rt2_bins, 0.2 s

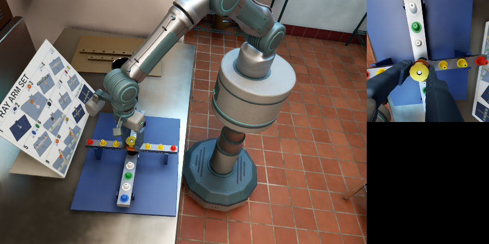R 465 492 1007, 0 0 -100, 96 -28 0, 36. Base. Camera 262 1022 1777, 3 -65 -76, -98 -15 10

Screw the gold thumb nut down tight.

0 128 128 128 128 128 128 121 128 128 128
